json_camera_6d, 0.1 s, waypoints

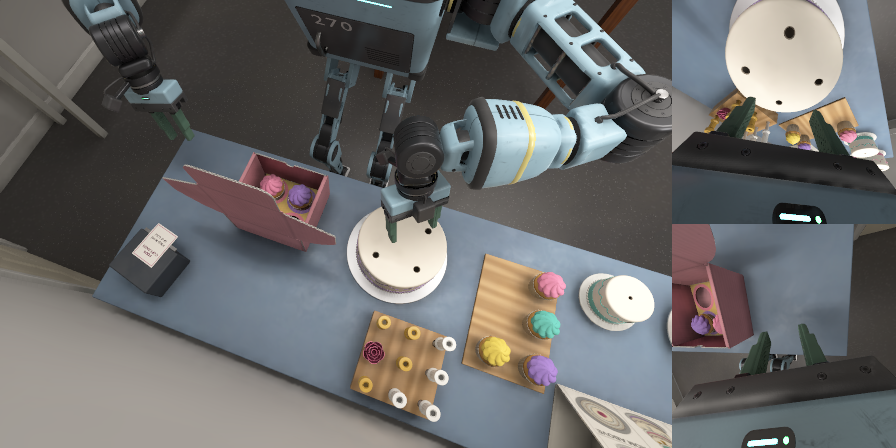R -363 -210 771, 17 61 78, -95 -12 30, 40. L 153 9 665, 15 60 79, 94 -34 8, 76. Base. Camera 819, -2 -34 -94
{"right": {"position": [-0.363, -0.210, 0.771], "rotation": [-0.276, 0.783, -0.557, -0.947, -0.121, 0.298], "gripper": 0.040}, "left": {"position": [0.153, 0.009, 0.665], "rotation": [-0.313, -0.727, 0.611, 0.939, -0.335, 0.082], "gripper": 0.076}, "base": [0.000, 0.000, 0.000]}

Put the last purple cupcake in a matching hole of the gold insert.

{"right": {"position": [-0.362, -0.210, 0.771], "rotation": [-0.269, 0.785, -0.558, -0.948, -0.115, 0.295], "gripper": 0.040}, "left": {"position": [0.232, 0.070, 0.660], "rotation": [-0.310, -0.733, 0.606, 0.940, -0.332, 0.079], "gripper": 0.076}, "base": [0.000, 0.000, 0.000]}
